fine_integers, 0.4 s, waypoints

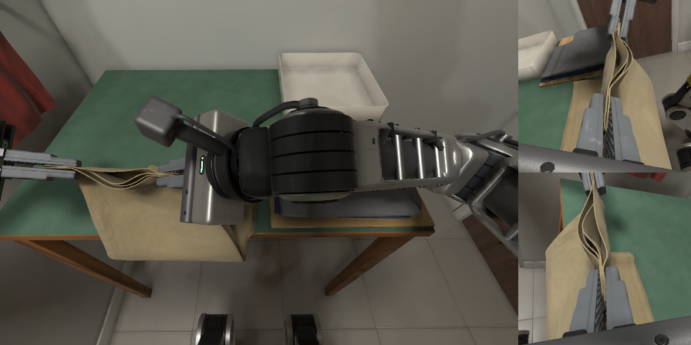R 297 120 974, 33 77 -55, 88 -4 47, 5. L 311 262 971, 14 -93 -35, -88 4 -47, 5. Base. Head 0 53. Camera 114 0 1220, 61 0 -79, 0 -100 0
29691,12015,97358,-16228,-19770,-13153,527,31058,26198,97125,12611,-18485,14089,510,0,0,0,0,9183

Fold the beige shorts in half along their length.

30291,12215,97958,-16471,-19136,-12052,0,31258,26398,97725,13235,-17703,13140,427,-59,-1,1,18,9163
